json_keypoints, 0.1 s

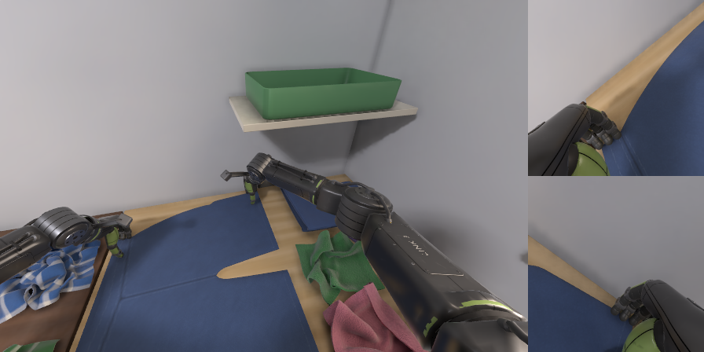R 703 -127 802, 1 0 -100, 100 0 1, 50, tips 15 15 124, 21 79 126, 4 79 125, -12 80 122, -28 82 110. L 590 285 797, 0 0 -100, -100 1 0, 50, tips 15 -14 124, 21 -79 125, 4 -80 125, -12 -80 122, -27 -82 110. Base. Head -15 35. Camera 109 -22 1318, 79 -21 -58, -26 -97 0
{"right": {"points": [702.4, -127.6, 922.3, 668.2, -127.4, 802.2, 737.9, -127.4, 802.5], "thumb": [14.5, 14.8, 124.1], "index": [21.0, 79.4, 125.5], "middle": [4.1, 79.5, 125.1], "ring": [-12.4, 80.2, 121.7], "little": [-27.7, 81.6, 109.6]}, "left": {"points": [590.2, 285.3, 916.8, 554.7, 285.6, 796.9, 624.6, 285.0, 796.6], "thumb": [15.2, -14.4, 124.2], "index": [20.9, -79.1, 125.5], "middle": [4.1, -79.6, 125.3], "ring": [-12.4, -80.2, 121.7], "little": [-27.3, -81.6, 109.6]}, "base": [0.0, 0.0, 0.000], "head": [-0.261, 0.610]}

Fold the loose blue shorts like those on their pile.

{"right": {"points": [702.3, -127.7, 920.3, 668.1, -127.4, 800.1, 737.8, -127.4, 800.5], "thumb": [14.6, 14.5, 124.1], "index": [21.0, 79.5, 126.1], "middle": [4.0, 79.6, 124.8], "ring": [-12.5, 80.3, 121.7], "little": [-27.7, 81.5, 109.6]}, "left": {"points": [590.0, 285.2, 913.5, 554.2, 285.5, 793.7, 624.2, 285.0, 793.3], "thumb": [15.2, -13.8, 124.1], "index": [20.9, -78.8, 125.7], "middle": [4.1, -79.5, 125.4], "ring": [-12.4, -80.2, 121.6]}, "base": [-0.1, 0.0, 0.000]}
